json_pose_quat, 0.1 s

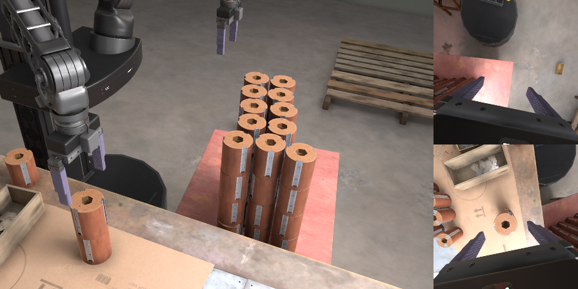R 436 -554 451, 0 0 -100, 0 100 0, 110. L 449 278 423, 0 0 -100, 0 100 0, 110. Camera 938 -1107 1101, -27 74 -61, 93 37 4
{"right": {"position": [0.436, -0.554, 0.451], "rotation": [0.000, -0.001, -1.000, 0.001], "gripper": 0.110}, "left": {"position": [0.449, 0.278, 0.423], "rotation": [0.001, 0.000, -1.000, -0.001], "gripper": 0.110}}

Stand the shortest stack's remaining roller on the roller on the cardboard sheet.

{"right": {"position": [0.436, -0.554, 0.476], "rotation": [0.002, -0.001, -1.000, 0.000]}, "left": {"rotation": [0.001, 0.000, -1.000, 0.000]}}
